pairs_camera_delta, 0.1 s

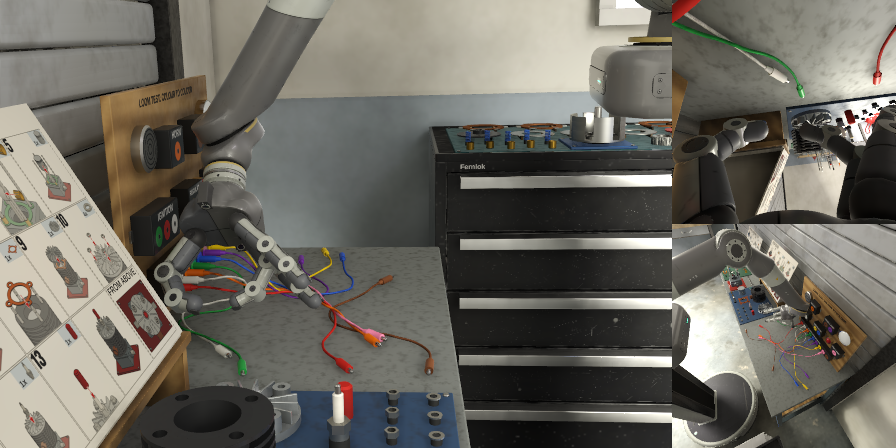R -155 108 973, 1 89 -46, 97 -13 -23, 38, tips 0 -32 158, 30 123 159, 0 30 160, -30 125 157. Base. Camera 411, -3 -97 -24

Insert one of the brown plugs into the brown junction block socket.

position x=+3 y=+17 z=+10 rotation rx=-0.2 ry=+1.4 rz=-0.7 grip=-1 thumb thumb_x=+0 thumb_y=+0 thumb_z=+0 index index_x=+0 index_y=+2 index_z=-2 middle middle_x=+0 middle_y=+0 middle_z=+0 ring ring_x=+0 ring_y=+0 ring_z=+0 | base forward=+0 left=+0 turn_left=+0.0
